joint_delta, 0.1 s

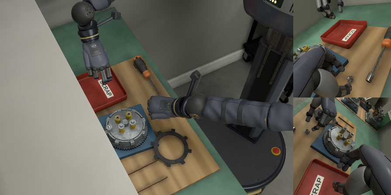R joints 17 59 -16 86 92 -70 -60, 488 -397 136, 0 0 -100, 50 87 0, 29, tips 15 25 125, 23 68 125, 6 69 126, -10 40 66, -22 39 59. L joints 63 4 -104 72 80 -21 13, 436 -196 59, -26 -26 -93, -49 86 -11, 18, tips 15 -24 125, 16 -70 126, 6 -44 74, -10 -41 66, -22 -39 60. Torso joints 859. Base. Camera 999 203 1117, -44 -36 -82, -63 78 0

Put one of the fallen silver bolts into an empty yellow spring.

R499500500500500500500501t500500500i500499501m500500500r500500500l500500500 L489468535438662423199501t500501500i500500500m500500500r500500500l500500500 B500500500
